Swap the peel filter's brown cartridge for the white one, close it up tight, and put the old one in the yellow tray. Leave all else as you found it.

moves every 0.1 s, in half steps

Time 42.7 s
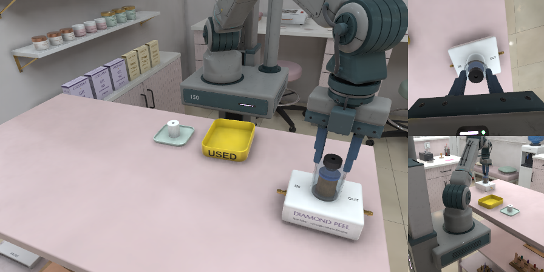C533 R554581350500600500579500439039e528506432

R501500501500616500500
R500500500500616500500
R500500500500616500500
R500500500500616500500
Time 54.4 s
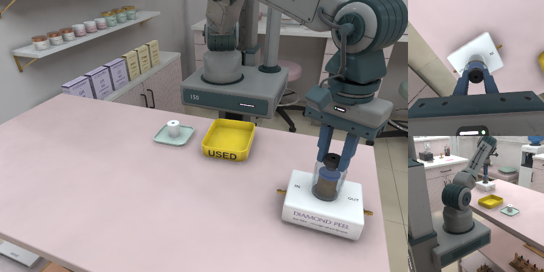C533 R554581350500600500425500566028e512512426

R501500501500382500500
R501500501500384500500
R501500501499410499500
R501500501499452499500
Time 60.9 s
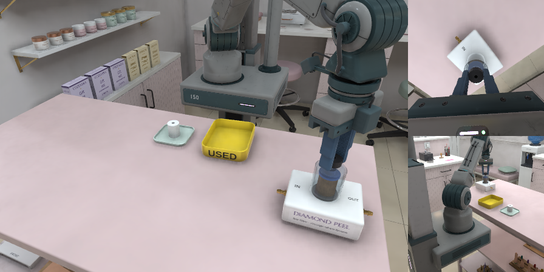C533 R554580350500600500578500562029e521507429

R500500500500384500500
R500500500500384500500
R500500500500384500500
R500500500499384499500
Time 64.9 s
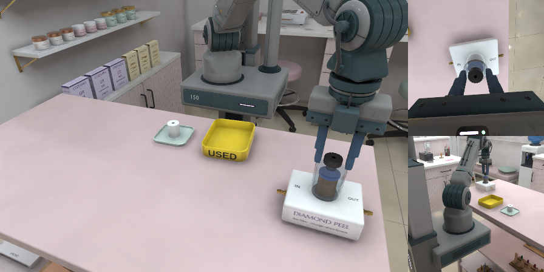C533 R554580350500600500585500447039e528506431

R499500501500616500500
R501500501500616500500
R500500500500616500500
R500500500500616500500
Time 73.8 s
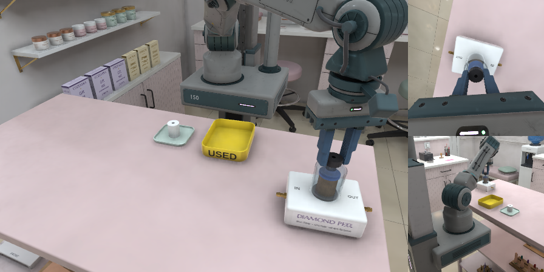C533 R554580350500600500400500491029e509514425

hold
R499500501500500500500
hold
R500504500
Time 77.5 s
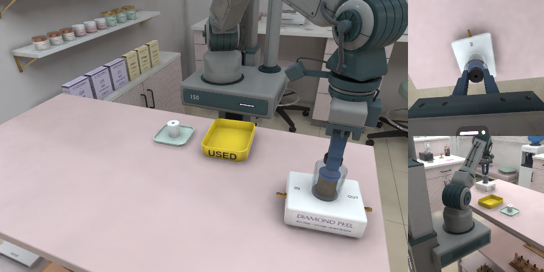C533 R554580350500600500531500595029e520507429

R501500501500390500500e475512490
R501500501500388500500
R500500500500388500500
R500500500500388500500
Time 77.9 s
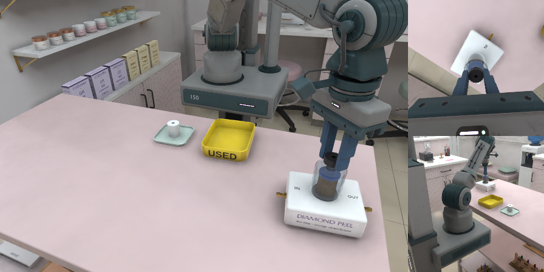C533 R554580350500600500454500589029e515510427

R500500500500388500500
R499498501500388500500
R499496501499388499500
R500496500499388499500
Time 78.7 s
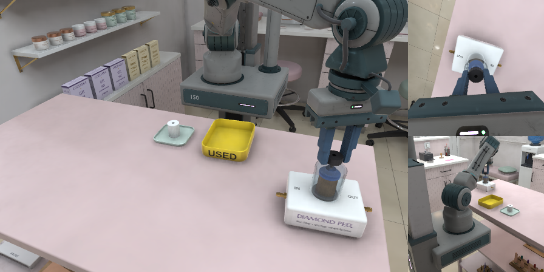C533 R554579350500600500401500488029e510513425

R500500500
R500500500500500500515
R500500500500500500510
hold
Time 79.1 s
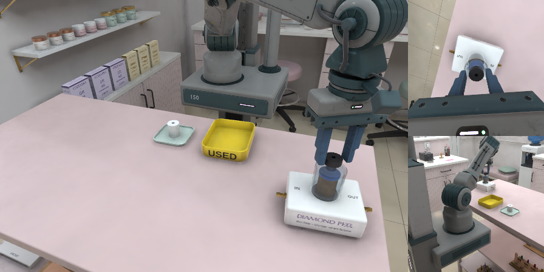C533 R555579350500600500401500488039e510513425

hold
R500500500500508500500
R500500500500546500500
R500500500500586500500
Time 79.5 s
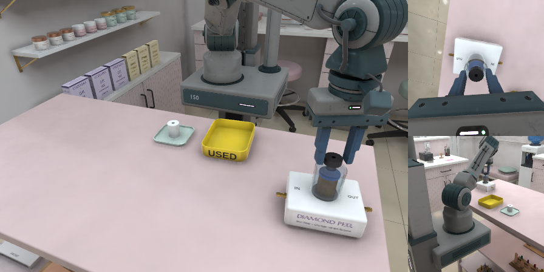C533 R554579350500600500400500509039e510513426

R500500500501608499500
R500500500501612499500
R500500500500612500500e512492505
R501500501501612501500
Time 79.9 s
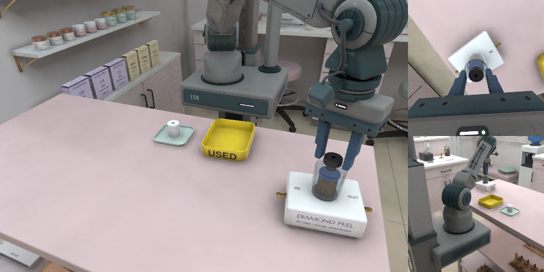C533 R555579350500600500436500577039e513510427

R501500501501612501500
R500502500500612500500
R499502501500612500500
R499500501500612500500
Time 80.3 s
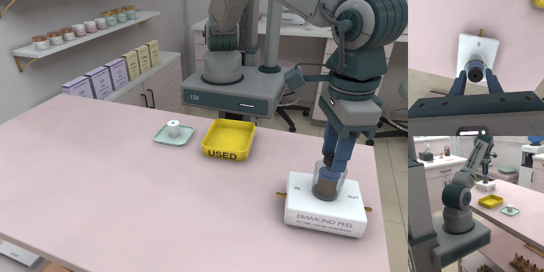C533 R554580350500600500511500599039e517509428

R500500500500612500500
R500502500500606500500
R500502500501568499500
R500500500500528500500
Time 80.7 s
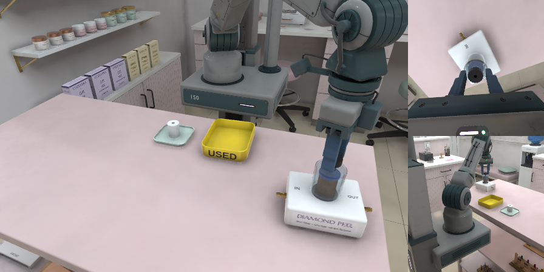C533 R554580350500600500565500576039e521507429

R500498500500504500500
hold
R499500501500500500461
R499500501500500500500
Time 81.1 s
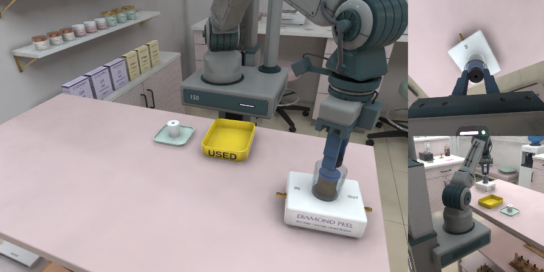C533 R554580350500600500566500575029e521507430

R500500500
hold
R500500500500492500500
R500500500500456500500
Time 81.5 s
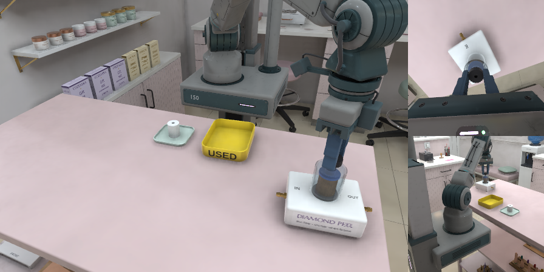C533 R554580350500600500562500578029e521507430

R500500500500414500500
R500500500500392500500
R500500500500388500500
R500500500500388500500
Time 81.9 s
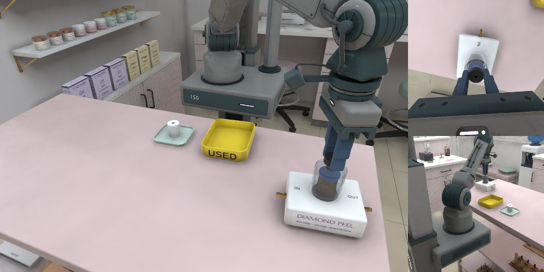C533 R554580350500600500492500600029e517509428

R500500500500388500500
R500500500499388499500
R500500500499388499500
R501498501500388500500
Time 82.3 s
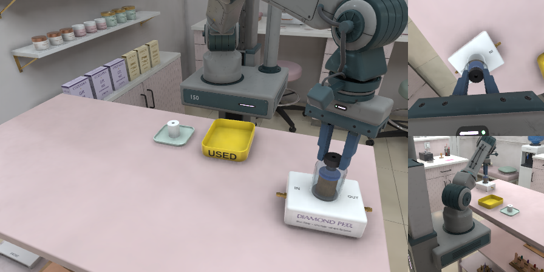C533 R554580350500600500423500564029e514511427

R500496500500388500500e478514490
R500494500500388500500
R499496501499394499500
R501496501499432499500
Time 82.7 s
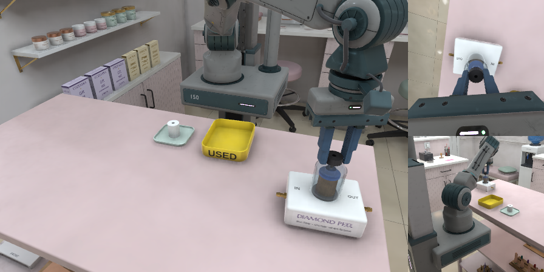C533 R554579350500600500400500493029e510513425

R500498500500472500500
hold
hold
R499500501500502500515
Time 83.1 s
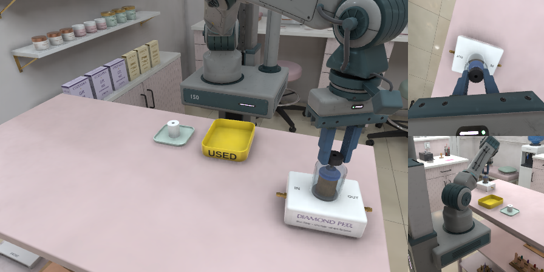C533 R555579350500600500401500488029e510513425

R499500501500500500511
hold
hold
R500500500500508500500
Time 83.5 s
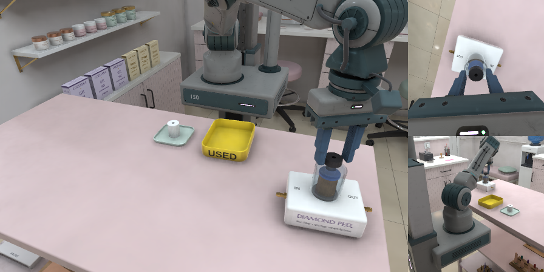C533 R554579350500600500401500488040e509513425

R500500500500546500500
R500500500500588500500
R500500500500612500500
R500500500500616500500
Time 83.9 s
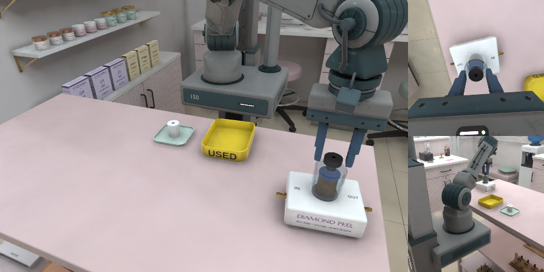C533 R554579350500600500412500548040e512512426

R500500500500616500500
R500500500500616500500
R500498500500616500500
R499500501500616500500
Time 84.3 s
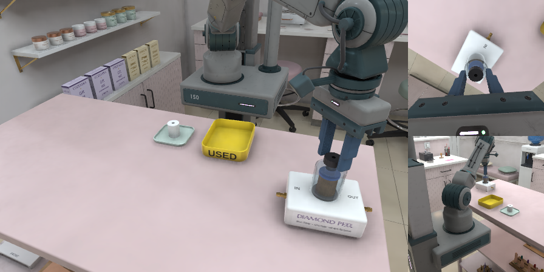C533 R554579350500600500476500597040e516509428

R500500500500616500500
R500500500501616499500e514498504
R500500500501616499500
R497502500501616501500
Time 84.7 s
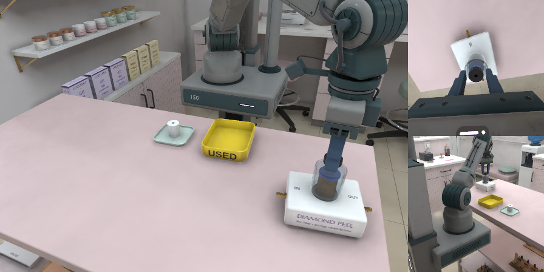C533 R554579350500600500555500584040e519508429

R500500500501616501500
R500500500500616500500
R499500501500616500500
R499500501500616500500
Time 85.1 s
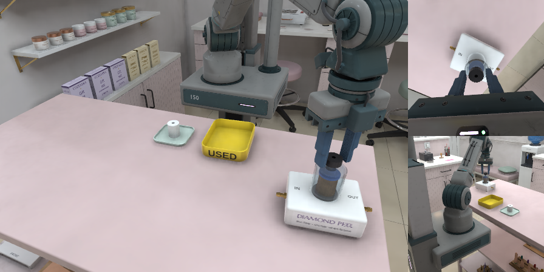C533 R554579350500600500599500516040e524506430

R500500500500616500500
R500500500500616500500
R500500500500616500500
R500500500500616500500
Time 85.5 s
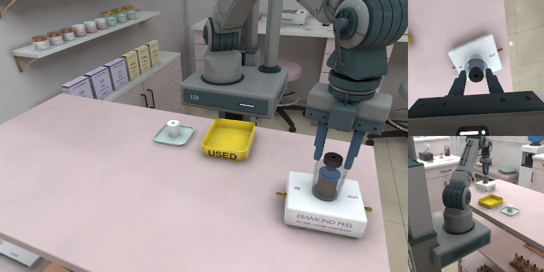C533 R554579350500600500579500438040e528506432

R500502500500616500500
R499500501500616500500
R501500501500616500500
R501500501500616500500
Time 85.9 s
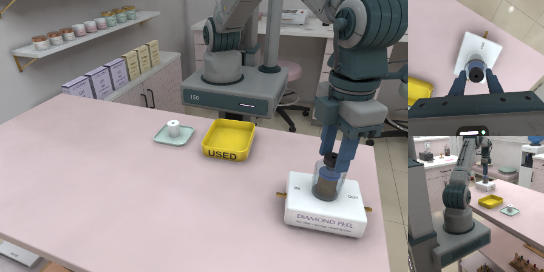C533 R554579350500600500508500400040e533506433

R500502500500616500500
R500500500500616500500
R500500500500616500500
R500500500499608501500
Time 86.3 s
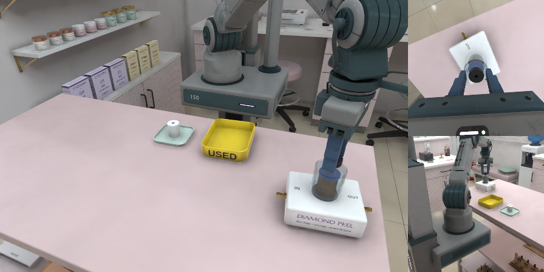C533 R554579350500600500432500426040e538506434

R500502500499570501500
R500500500500528500500
hold
hold
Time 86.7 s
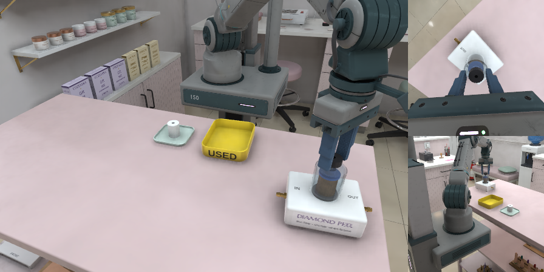C533 R554580350500600500418500442040e539507434

R500500500500498500461
hold
R499500501500500500500
hold
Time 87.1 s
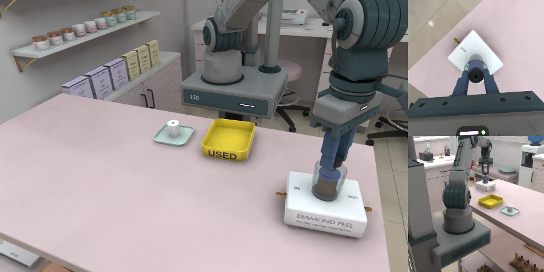C533 R554580350500600500418500442029e539507434

R500500500500492500500
R500500500500454500500
R500500500500412500500
R499500501500390500500
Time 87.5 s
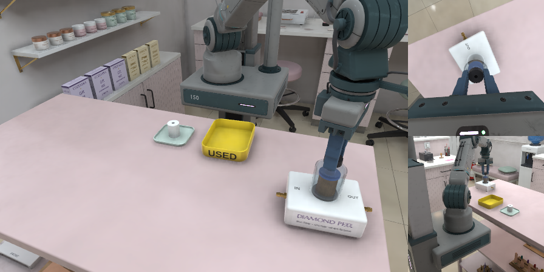C533 R554580350500600500448500414029e538506434

R499500501500386500500
R500500500500384500500
R499500499500384500500
R499500499500384500500
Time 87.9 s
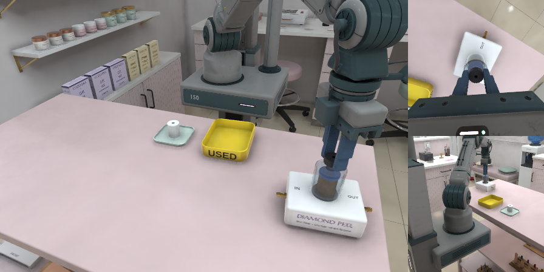C533 R554580350500600500527500404029e533506433

R499500501500384500500
R499500501500384500500
R500500500500384500500e471502491
R499500499500384500500
